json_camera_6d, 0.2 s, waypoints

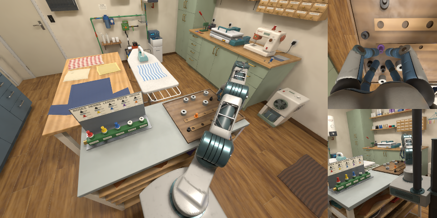R 455 -68 915, -1 70 71, -93 -26 24, 30, tips 0 -24 157, 25 0 157, 0 25 158, -25 0 157. Base. Head -23 46. Camera 704, 0 -70 -72
{"arm": {"position": [0.455, -0.068, 0.915], "rotation": [-0.356, 0.666, -0.655, -0.934, -0.260, 0.244], "gripper": 0.030, "thumb": [0.000, -0.024, 0.157], "index": [0.025, 0.000, 0.157], "middle": [0.000, 0.025, 0.158], "ring": [-0.025, 0.000, 0.157]}, "base": [0.000, 0.000, 0.000], "head": [-0.400, 0.799]}

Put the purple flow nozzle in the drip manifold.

{"arm": {"position": [0.459, -0.069, 0.916], "rotation": [-0.358, 0.670, -0.651, -0.934, -0.259, 0.247], "gripper": 0.030, "thumb": [0.000, -0.024, 0.157], "index": [0.024, 0.000, 0.157], "middle": [0.000, 0.025, 0.158], "ring": [-0.024, 0.000, 0.157]}, "base": [0.000, 0.000, 0.000], "head": [-0.400, 0.799]}
